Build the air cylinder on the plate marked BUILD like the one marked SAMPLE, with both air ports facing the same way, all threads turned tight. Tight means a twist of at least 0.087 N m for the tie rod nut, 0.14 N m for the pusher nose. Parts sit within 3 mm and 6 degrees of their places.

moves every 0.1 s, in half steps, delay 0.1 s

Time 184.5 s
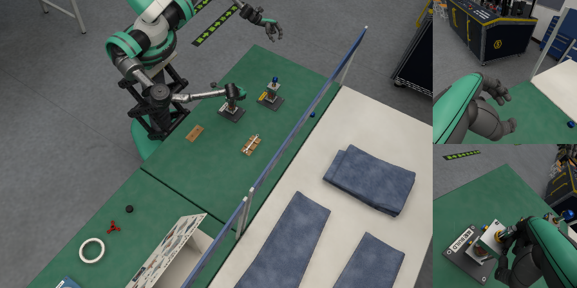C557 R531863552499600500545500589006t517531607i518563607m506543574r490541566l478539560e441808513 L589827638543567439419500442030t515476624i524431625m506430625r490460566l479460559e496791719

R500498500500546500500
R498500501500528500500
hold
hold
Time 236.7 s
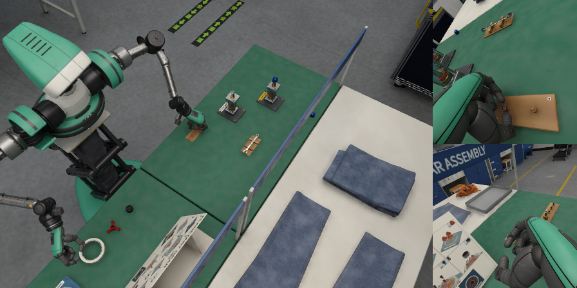C557 R383827338572567481475500403006t517532606i518562608m507543574r491540566l478539559e273798394 L483893528500600500400500508009t517470606i518436608m506456574r490459566l479461559e426805600

Li501505500
Lt500499500i501505500
Lt500499500i500505500
Lt500502500i500501500
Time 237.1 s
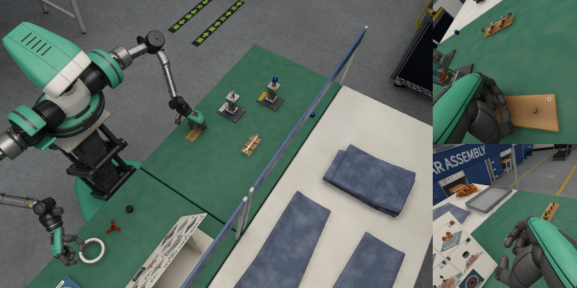C557 R383827338572567481475500403006t517532606i518562608m507543574r491540566l478539559e273798394 L483893528500600500400500508001t517466607i519443608m506456574r490459566l479461559e426805600

Lt500499498i500502498m500500499r500500499l500499499
Lm500500497r500500497l501499498
Lt501497499i501503499l501500497
Lm500500497r500500497l500500497
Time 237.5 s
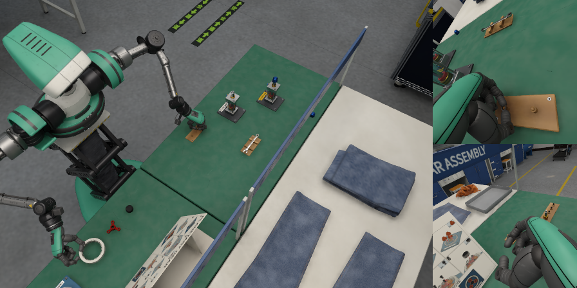C557 R383827338572567481475500403006t517532606i518562608m507543574r491540566l478539559e273798394 L483893528500600500400500508001t517466605i519444607m506456572r490459564l479461558e426805600

Lm500500497r500500497
Lt500497499m500500497l500499498
Li500503499r500499498
hold
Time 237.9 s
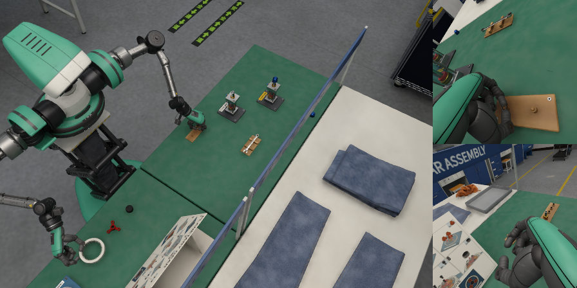C557 R383827338572567481475500403006t517532606i518562608m507543574r491540566l478539559e273798394 L483893528500600500400500508000t518465606i519444608m506456568r490459561l479460555e426805600

hold
L499490516501492502500
L497480533501484502500
L494472550500476500500
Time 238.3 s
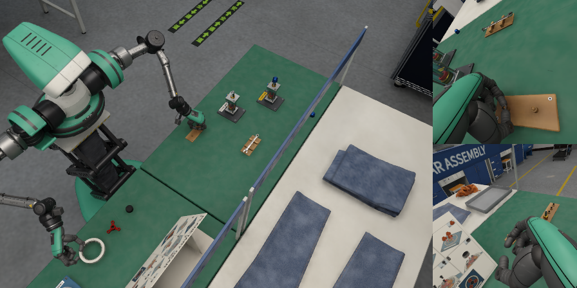C557 R383827338572567481475500403006t517532606i518562608m507543574r491540566l478539559e273798394 L483892531499600500400499504000t517465606i519444609m506456568r490459560l479460555e425803601

L493466562500472500500
L495460570500468500500
L499456572500464500500
L506456569502462499500
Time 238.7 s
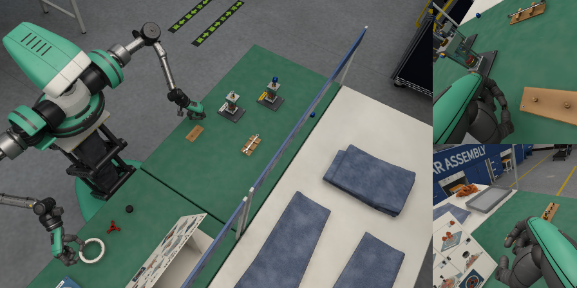C557 R383826338572567481475500403006t517532606i518562608m507543574r491540566l478539559e273798394 L481884544500600499402500481000t517465606i519444609m506456568r490459560l479460555e420792606

L514456563503464501500
L525456557501464502500
L535456552500464500500
L545456544500464500500
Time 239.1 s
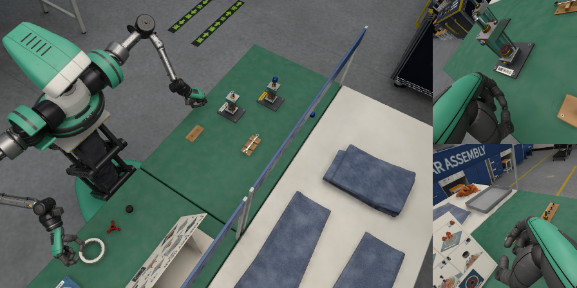C557 R383827338572567481475500403006t517532606i518562608m507543574r491540566l478539559e273798394 L484875557500600500409500458000t517465606i519444609m506456568r490459560l479460555e416787607

L551456539501462502500
L560456530502462499500
L570458523502464499500
L584456516502464499500
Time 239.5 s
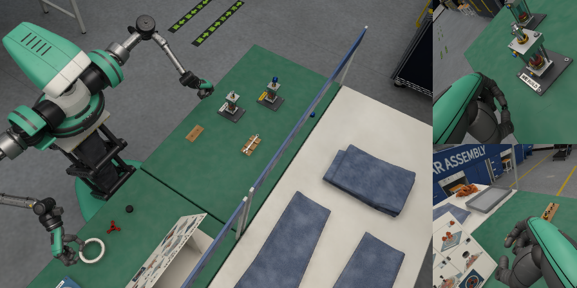C557 R383826338572567481475500403006t517532606i518562608m507543574r491540566l478539559e273798394 L497864566500600500427500432000t517465606i519444609m506456568r490459560l479460555e420792605

L593456511502464499500
L595458506502466499500
L589462504502468499500e563560425
L577468501501472497500t501498500i501504498m500500499
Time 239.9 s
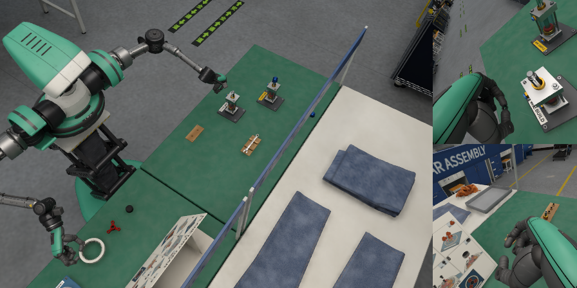C557 R383826338572567481475500403006t517532606i518562608m507543574r491540566l478539559e273798394 L516855568499600499447499415000t517465606i519444609m506456568r490459560l479460555e433807592

L561474501501478497500
L537498502502486499500
L517516503
L505516502
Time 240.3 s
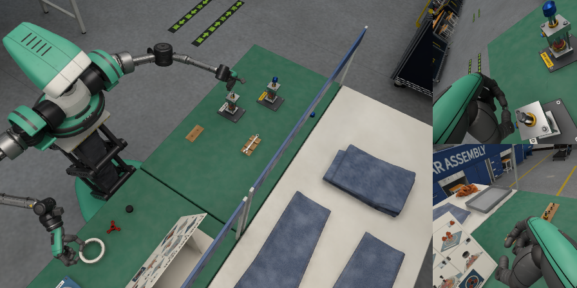C557 R383827338572567481475500403006t517532606i518562608m507543574r491540566l478539559e273798394 L527852568499600499460498408000t518466607i519445608m506456567r490459560l479460555e440810583

hold
L500500500501500497500
hold
hold
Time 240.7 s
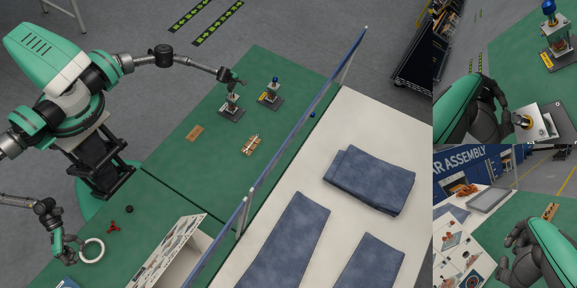C557 R383826338572567481475500403006t517532606i518562608m507543574r491540566l478539559e273798394 L528854568500600500460500408000t518466607i519445608m506456567r490459560l479460555e440811582

L488520504
L476542510
L463560516
L454574519
